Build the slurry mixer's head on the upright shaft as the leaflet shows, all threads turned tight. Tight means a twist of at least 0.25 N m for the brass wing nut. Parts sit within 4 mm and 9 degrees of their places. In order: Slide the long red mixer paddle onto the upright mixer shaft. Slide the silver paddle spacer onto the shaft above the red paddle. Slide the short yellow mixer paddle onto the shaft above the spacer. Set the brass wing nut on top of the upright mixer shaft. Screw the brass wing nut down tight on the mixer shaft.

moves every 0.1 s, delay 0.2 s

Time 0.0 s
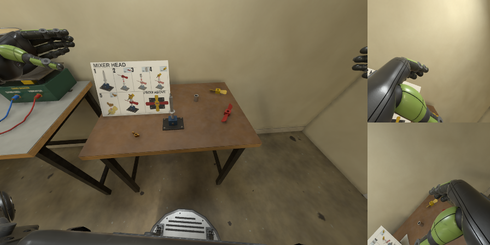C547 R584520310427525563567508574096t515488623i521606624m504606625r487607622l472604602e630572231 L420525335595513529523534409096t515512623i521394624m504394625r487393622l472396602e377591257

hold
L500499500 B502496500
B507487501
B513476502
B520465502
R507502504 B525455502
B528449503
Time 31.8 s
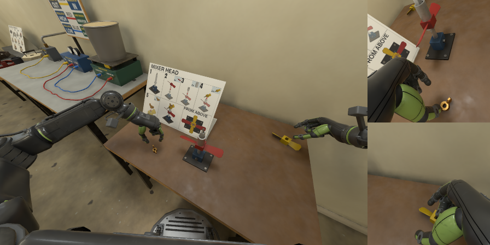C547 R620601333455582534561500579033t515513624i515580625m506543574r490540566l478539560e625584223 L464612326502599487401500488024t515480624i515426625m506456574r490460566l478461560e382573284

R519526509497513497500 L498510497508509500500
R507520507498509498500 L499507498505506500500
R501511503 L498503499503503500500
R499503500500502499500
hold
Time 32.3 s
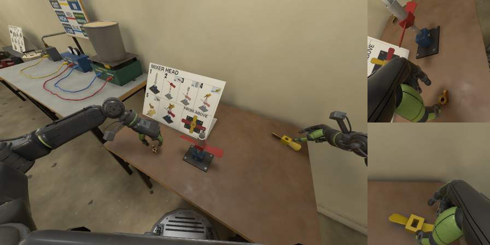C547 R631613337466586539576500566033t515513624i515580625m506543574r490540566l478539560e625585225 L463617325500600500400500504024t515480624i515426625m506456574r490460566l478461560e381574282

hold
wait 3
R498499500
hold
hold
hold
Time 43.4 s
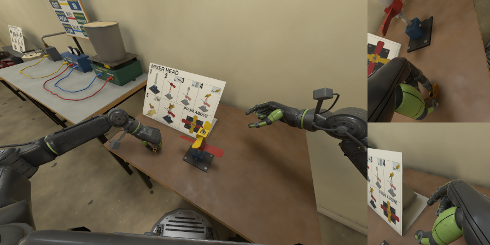C547 R563584333425564519524499597034t515513624i515580626m507544574r490540566l478539560e626583237 L463628325500600500400500503006t515469624i516440625m507456567r490460559l479460553e382578280

R517513502502517503500
R516512502502516503500
R512509501501512503500 Lm500499499r500499499l500499499
R508506501500508502500
R504502500
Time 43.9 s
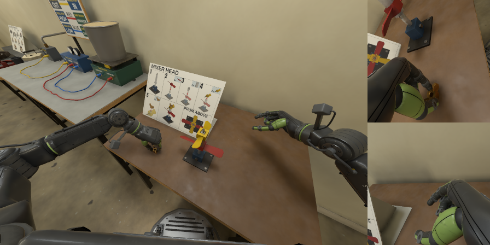C547 R573591336430557543552500585034t515513624i515580626m507544574r490540566l478539560e621593228 L463628325500600500400500503006t515469624i516440625m507455563r490458556l478458551e382578281

R501500499500501500500 Lr499499499
hold
hold
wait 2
R498500500
R497500500
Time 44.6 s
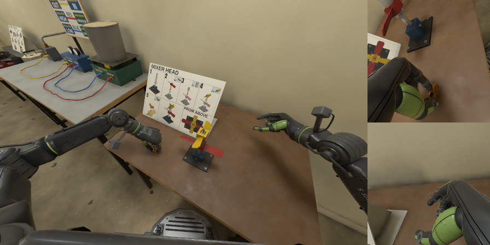C547 R574591336431557544554500584034t515513624i515580626m507544574r490540566l478539560e620594228 L463628325500600500400500503006t515469624i516440625m507455563r489457556l478458551e382578280

hold
hold
hold
L500490500500499500500
L501480500500496500500
L504469500500491500500e496486502
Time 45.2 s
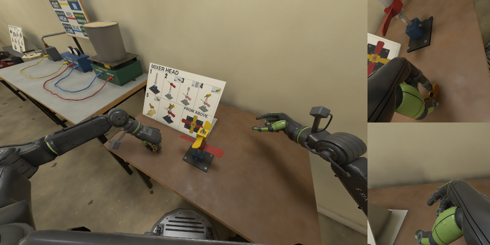C547 R573591336431557544554500584034t515513624i515580626m507544574r490540566l478539560e620594228 L463627325500600500400500503006t515469624i516440625m507455563r489457556l478458551e382578281

L508461500500487500500e497484504
L512457500500484500500e500484507
L515457500500483500500
L518457500500483500500
L520458500500483500500
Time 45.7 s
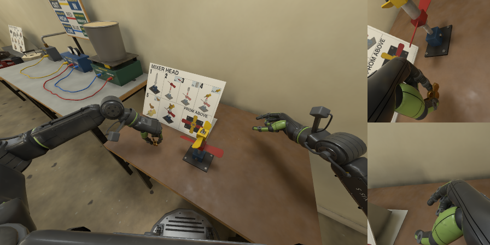C547 R573591336431557544554500584034t515513624i515580626m507544574r490540566l478539560e620594228 L467608326500600500402500481006t515469624i516440625m507455563r489457556l478458551e382570284

L523460499500483499500
L525461498500483499500
L527464496500483500500
L529467495500483500500
L533470494500483500500
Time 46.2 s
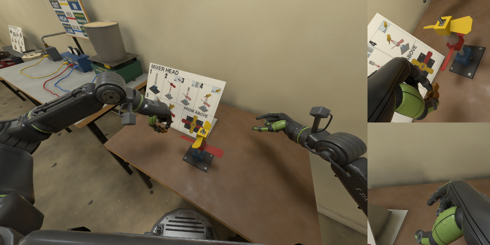C547 R573591336431557544554500584034t515513624i515580626m507544574r490540566l478539560e620594228 L480586326500600501413500451006t515469624i516440625m507455563r489457556l478458551e391562296

L536474492500483500500
L537480490500483499500e543475524
L538485488500483499500e546475521
R499498499 L538490487500483499500e549479518
L535495486500485500500e547484514
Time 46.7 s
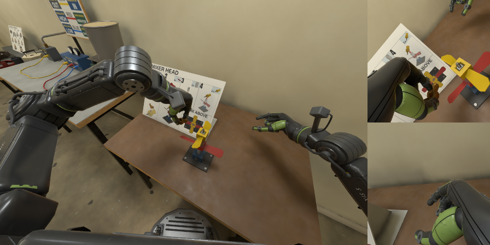C547 R573592336431557544554500584034t515513624i515580626m507544574r490540566l478539560e620594228 L499573322500600500433500425006t515469624i516440625m507455563r489457556l478458551e413549310

L526498489500488500500e538487508
L517499492500492499500
L507499496
L501499498500499500500
hold
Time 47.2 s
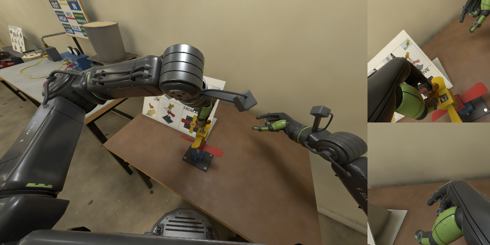C547 R573591336431557544554500584034t515513624i515580626m507544574r490540566l478539560e620594229 L514571317500600500452500412006t515469624i516440625m507455563r489457556l478458551e430543315

hold
L498506498
L496512498
L496513499
L498511500
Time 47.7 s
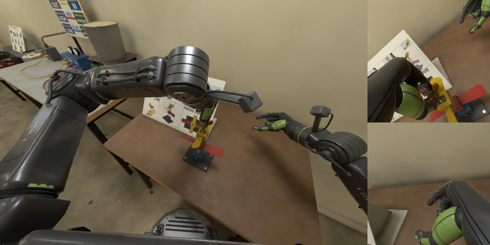C547 R573591336431557544554500584034t515513624i515580626m507544574r490540566l478539560e620594229 L514573317500600500452500412006t515469624i516440625m507455563r489457556l478458551e430545315

L499509499
L499507499500502500500
L499503499500513500500
L499500498500525500500
L498500498500531500500
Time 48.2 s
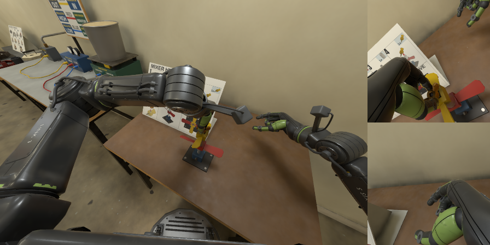C547 R573591336431557544554500584034t515513624i515580626m507544574r490540566l478539560e620594228 L514578317500600500448500414006t516468624i516440625m507455563r489457556l478458551e427549315

L499500499500530500500t500492498i502509497
L499499499500518500500t499498499i500503499
Lt499501500i500499500
Lt499503500i499497500
Lt500505500i500496500
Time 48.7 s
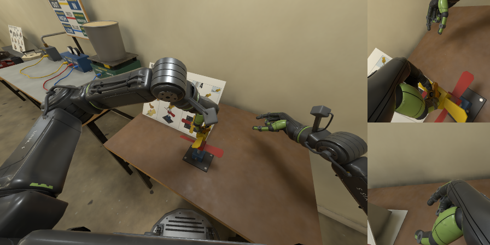C547 R573591336431557544554500584034t515513624i515580626m507544574r490540566l478539560e620594228 L514578317499600500417500444007t517469624i515438625m507455563r489457556l478458551e421553313

Lt499515500i500485500m500502503r500500503l501502504
Lt499511500i500487500m500501504r500501503l500501503
Li500492500m500502508r500502506l501502505
Lm500500506r500501503l500501503
L499498498m499500506l500500503
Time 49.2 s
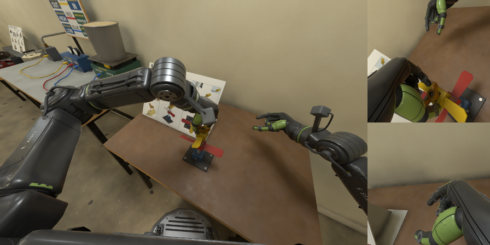C547 R573591336431557544554500584034t515513624i515580626m507544574r490540566l478539560e620594228 L514578317499600500417500444027t516482624i515424626m507456567r490458559l478459554e421553313

L499495494r500500502l500500502
L499493490
L496495484r500500502l501500502
L493497479499500500500r500500502
L487498481r500500502l501500501
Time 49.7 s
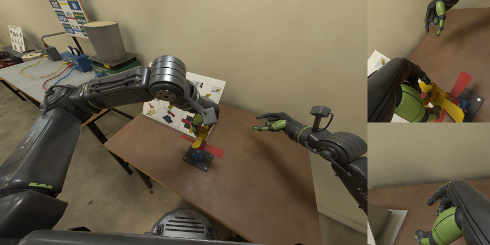C547 R573591336431557544554500584034t515513624i515580626m507544574r490540566l478539560e620594228 L514577314500600500417500444027t515483624i515423626m506457574r490459563l478460558e421552313

L481499486
L478500496i501505499r500501501
L478500505
L483500514500500500500i500507499e482501493
L491499520
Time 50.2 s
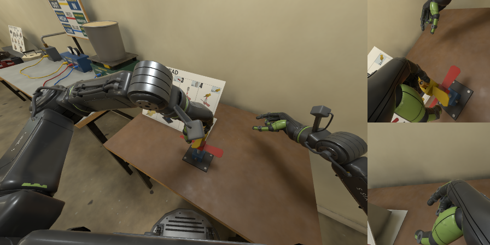C547 R573591336431557544554500584034t515513624i515580626m507544574r490540566l478539560e620594229 L505576308500600500417500444029t515483624i516421625m506457574r490460566l479460559e412553310

L501499521
L510500520
L517500513i498497501
L520500503i498495501
L519500493i498493501
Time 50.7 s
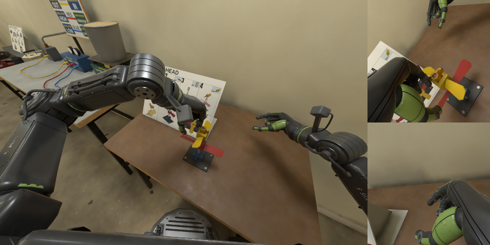C547 R573591336431557544554500584034t515513624i515580626m507544574r490540566l478539560e620594229 L506577318500600499417500444024t515483624i516430624m506457574r490460566l479460559e414553311

L515499484i499494500
L507499478i500495500
L498499477
L488499481
L480499487
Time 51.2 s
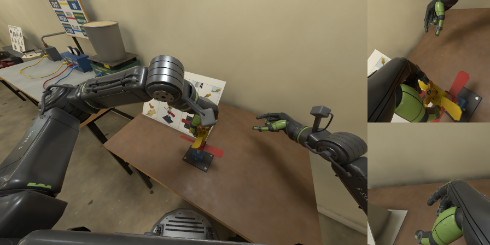C547 R573591336431557544554500584034t515513624i515580626m507544574r490540566l478539560e620594228 L513577310500600500417500444029t515482624i514420625m506457574r490460566l479460559e420552313

L477500496i501505500
L478500506i501507500
L484500515i501508500
L492499520500500500500i500507500
L502499522
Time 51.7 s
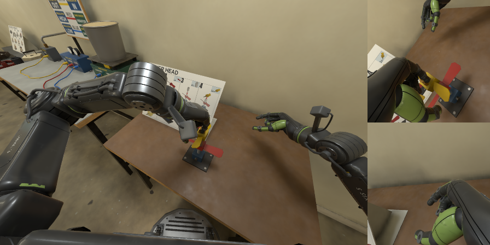C547 R573591336431557544554500584034t515513624i515580626m507544574r490540566l478539560e620594229 L504577309500600500417500444028t515483624i516422625m506457574r490460566l479460559e411554310

L510499520
L517500512i499497500
L520500503i499494500
L519500492i499493500
L515499483i499493501
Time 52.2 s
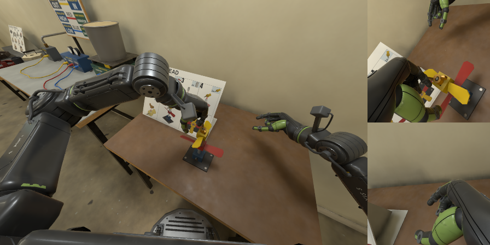C547 R573591336431557544554500584034t515513624i515580626m507544574r490540566l478539560e620594228 L508577318500600500417500444024t515483624i516430625m506457574r490460566l479460559e417554312

L506499478i499495501
L497499476
L487499481e490496497
L480499488i501503499
L478500497i501505499
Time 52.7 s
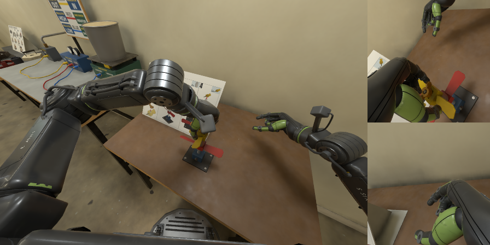C547 R573591336431557544554500584034t515513624i515580626m507544574r490540566l478539560e620594228 L512577309500600500417500444030t515482624i514419626m506457574r490460566l479460559e419552312

L479500507i501507499
L484499515i501507500
L492499520i500507500
L502499522
L511500520
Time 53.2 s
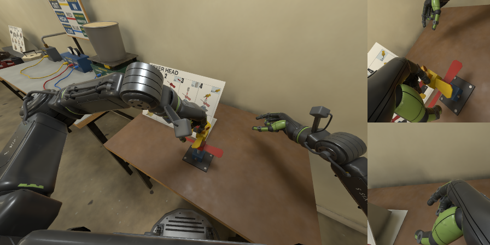C547 R573591336431557544554500584034t515513624i515580626m507544574r490540566l478539560e620594229 L503578312500600500417500445027t515483624i516425625m506457574r490460566l479460559e410554309

L518500512i499497500
L521500502i498494500
L519500491i499493500
L514499483i499493501
L505498478i500495501
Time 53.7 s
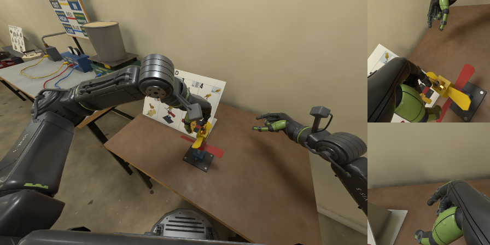C547 R573591336431557544554500584034t515513624i515580626m507544574r490540566l478539560e620594228 L511578317500600500417500444026t515482624i515427625m506457574r490460566l479460559e419554312

L495499476
L486499481
L480499489i501503500
L478500498i501505500
L479500507i501507499
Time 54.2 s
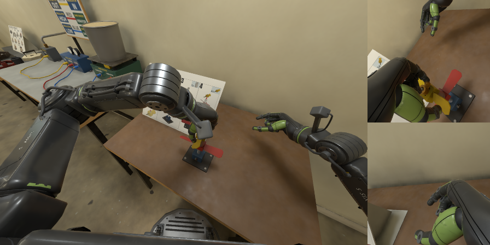C547 R573591336431557544554500584034t515513624i515580626m507544574r490540566l478539560e620594228 L509578308500600500417500444030t515482624i514418626m506457574r490460566l479460559e416553312

L485500516i500508499
L493499521i499507499
L503499522
L511500519
L518500510i499497501
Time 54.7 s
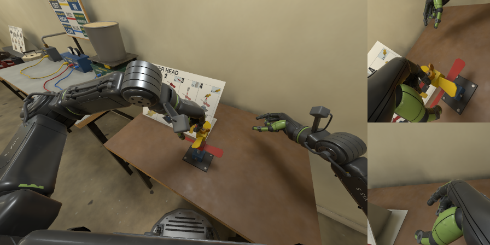C547 R573591336431557544554500584034t515513624i515580626m507544574r490540566l478539560e620594229 L503578314500600500417500445025t515483624i516428625m506457574r490460566l479460559e411555310

L521500501i499494501
L519500491i499493501
L514500485i499494500
L507500492i500495500
L502502503t500495500i501504500e500498501
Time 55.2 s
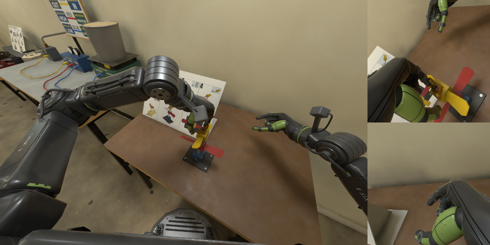C547 R573591336431557544554500584034t515513624i515580626m507544574r490540566l478539560e620594228 L512578316500600500417500444027t515482624i514425625m506457574r490460566l479460559e420554313

L500503506i501500500e498499499
L499502503e500502500
Lt500497500
L499501499t500497500
hold
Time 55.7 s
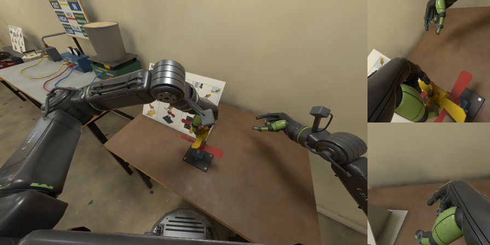C547 R573591336431557544554500584034t515513624i515580626m507544574r490540566l478539560e620594228 L514580317500600500417500444023t516478624i515422625m506457574r490460566l479460559e420555313

Lt499497500
hold
Lt500497500
Lt500497500
hold
Lt500497500
hold
Lt500497500
Lt500501500i500502500
Lt500495498i500508499m500500499r500499499l500500499
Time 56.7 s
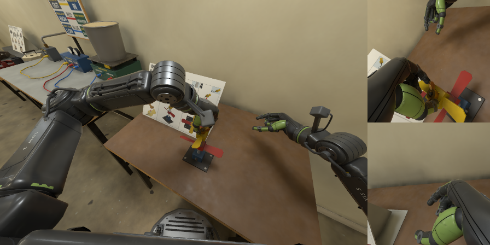C547 R573591336431557544554500584034t515513624i515580626m507544574r490540566l478539560e620594228 L514580317500600500417500444015t515470624i515422625m506457574r490460566l479460559e420554313

L499499499500501500500t500489496i501514498m501500497r500500497l500500497
L499499499500503500500t501485495i502515497
L500498500500506500500t501487496m500500497r500500497l501499498
L500498500500509499500t501486496i501509498m500500497r500500497l501499498
L501498500500519499500t501485496m500500497l501499498
L501498499501533500500m500500497r500500497l500500498
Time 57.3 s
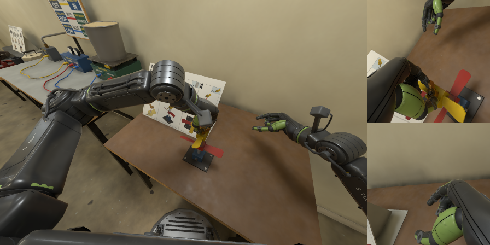C547 R573591336431557544554500584034t515513624i515580626m507544574r490540566l478539560e620594228 L514580317499600499414499450006t516467623i516435623m506457570r490460562l479460556e420555313

L501499499501540500500t500484495m500500497l500500498
L501499499500541499500i501507498m500500497r500499497l500500498
L501499499500539499500t500484495i501510498m500500497l500499498
L502499499500538500500m500499498l500499498
L502499498500537500500r500499499
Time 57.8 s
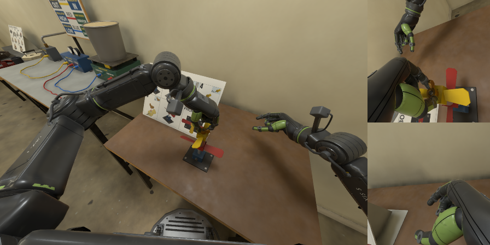C547 R573591336431557544554500584034t515513624i515580626m507544574r490540566l478539560e620594228 L514580317500600500401500511004t517465623i515435624m507457565r490459558l478459553e422561313

L501499497500535500500t498483495i502511497m500499499
L501499497500533500500m500499499r500499499
L501499497500531500500t497483494i502512496r500499499
L500500496500529500500e520488503
L500500496500528500500t497482494i502512497r500499499e517478503
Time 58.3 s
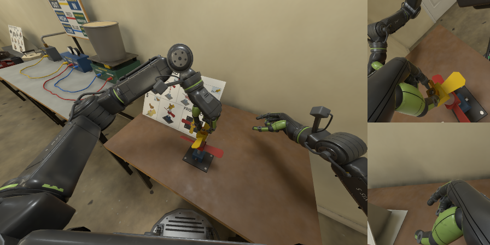C547 R573591336431557544554500584034t515513624i515580626m507544574r490540566l478539560e620594228 L514580317500600500427500568004t520465624i515435624m507455563r490458556l478458551e435561315

L499500496500526500500e515477502
Re500500500 L499500496500524500500e515478501
L498500496500522500500e515479500
L498500495499520500500e514483499
L497500495500516501500e513489499
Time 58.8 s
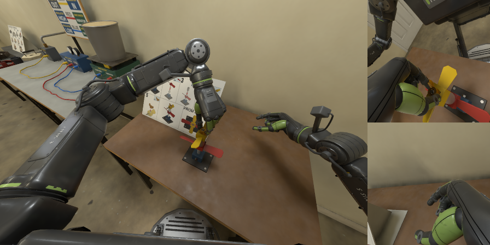C547 R573591336431557544554500584034t515513624i515580626m507544574r490540566l478539560e620594228 L514579317500600500464500593004t523464624i515435624m507455563r490457556l478458551e442549316

L497500496500512501500e511493499
L497500496500508500500e506494499
L497500496500507500500
L496500496500507501500
L496500496500507501500
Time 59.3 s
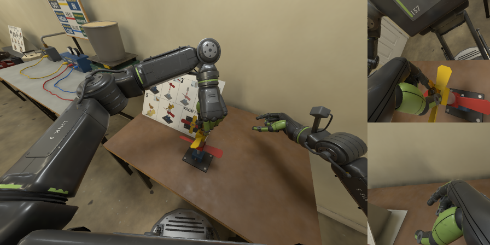C547 R573591336431557544554500584034t515513624i515580626m507544574r490540566l478539560e619594228 L514579317501600500484500599004t524464624i515435625m507455562r490457556l478458551e446545315

hold
L496500496500504500500
hold
hold
Lt495486495i502511497m500500501r499500501
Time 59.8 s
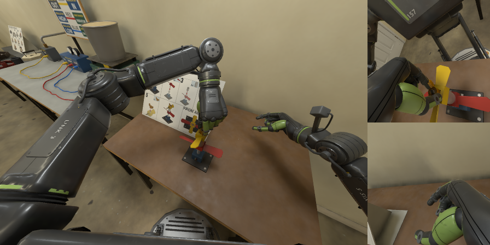C547 R572591336431557544554500584034t515513624i515580626m507544574r490540566l478539560e619594228 L514579317501600500489500599004t524464624i515435625m507455562r490457556l478458551e447545315

L496499496t492499498i501502499m500500504r500502503l501502502
Lt490514500i500492501m500501508r500502506l500501505
Lt490518500i500488501m500501509r500502508l500502505
Lt489519500i500487501
Lt489516499i501490500m500501503r500500504l500500502
Lt491511499m500500502r500500502l501500502
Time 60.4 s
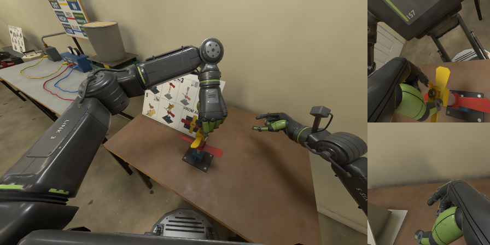C547 R573591336431557544554500584034t515513624i515580626m507544574r490540566l478539560e620594228 L513579317500600500491500600024t519479624i514423625m507456572r490460564l478461556e447545316

Lt496503500i500501500
Lt502497501i500503500l501500502
L499499499500500500500t504494501
Ll500500501
L498495499500499500500i500501500
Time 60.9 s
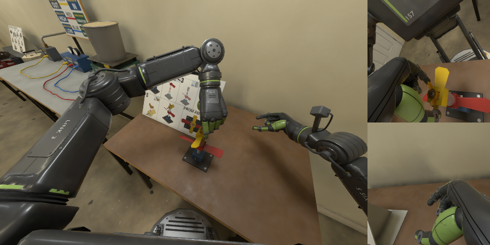C547 R573591336431557544554500584034t515513624i515580626m507544574r490540566l478539560e620594228 L514579317500600500492500600031t513485624i515422625m507456574r490460566l479461559e448545316

L498488499500497501500
L498483499500494503500t501493499i501508499m500500499r500500499l500500499
L497484498499489505500t501487498i501513498m500500497r500500497l501500497
L496485497498485506500t500501500i500499500m499500500r500500501l500500501
L494485496498483506500i499493501r500500501e492487499
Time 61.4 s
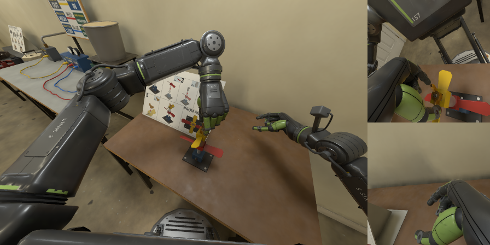C547 R573591336431557544554500584034t515513624i515580626m507544574r490540566l478539560e620594228 L513574317496600499482500598019t515477624i516430624m507456573r490460565l479461558e447542315

L492486494498483507500t499508501i499491501m500500502l500500502
L491488493498483507500
L490489492497483506500t500502500
L489491492496483506500
L488494491496483506500
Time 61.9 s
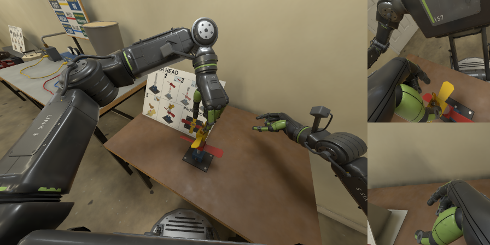C547 R573591336431557544554500584034t515513624i515580626m507544574r490540566l478539560e620594228 L509567313484598491451500587029t515483624i515422625m506456574r490460566l479461560e440537315

L488496490496482505500
L487497490495483505500e478497497
L487499490495483505500e477497496
L487501490495483504500e475499495
L487502490494483504500
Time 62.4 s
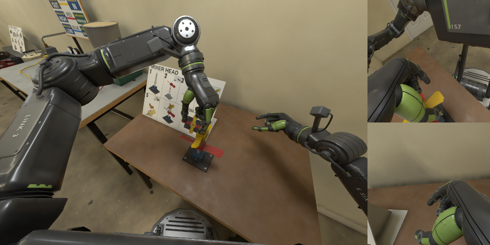C547 R573591336431557544554500584034t515513624i515580626m507544574r490540566l478539560e620594228 L502565307479595475423500564030t515484624i515422625m506456574r490460566l479461560e428536313

L487503490494483504500
L488504490494483503500
L488506491494483502500
L488507491493483502500
L488507491493483502500e474504489
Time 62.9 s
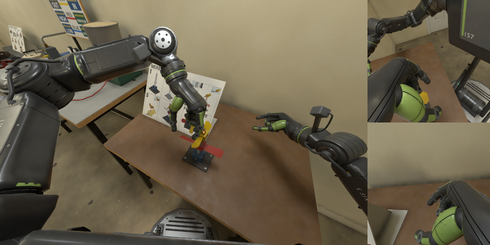C547 R573591336431557544554500584034t515513624i515580626m507544574r490540566l478539560e620594228 L496568302484589458406500535030t515484624i515422625m506456574r490460566l479461560e414537309

L488508491493483502500e473502487
L488509491493483501500
L489510491493483501500
L489510491493483500500
L489510492493483500500
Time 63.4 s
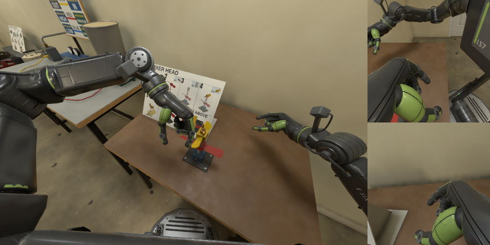C547 R573591336431557544554500584034t515513624i515580626m507544574r490540566l478539560e620594228 L491573297496583444400500506030t515484624i515422625m506456574r490460566l479461560e399541302

L489511492493483499500
L489512492493483499500
L489511491493483499500e475506476
L490511492494483498500e477505475
L491512492494483497500e478509474
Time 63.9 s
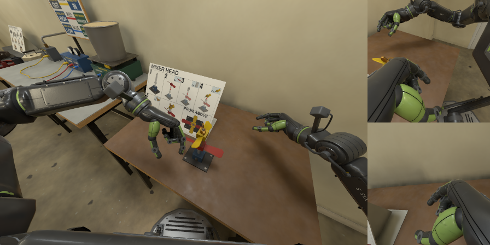C547 R573591336431557544554500584034t515513624i515580626m507544574r490540566l478539560e620594228 L487579293517574435404499473030t515484624i515422625m506456574r490460566l479461560e385545290

L491513492494483497500e478510472
L491513492494483497500e480508471
L491513492494483496500
L491513493494484496500
L492513493495484496500
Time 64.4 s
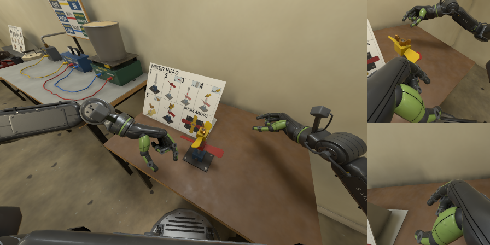C547 R573591336431557544554500584034t515513624i515580626m507544574r490540566l478539560e620594228 L483586289543565437418500443030t515484624i515422625m506456574r490460566l479461560e373550274

L493511493496487496500
L494509494497491497500
L496506496499494499500
hold
L500500500500500500500
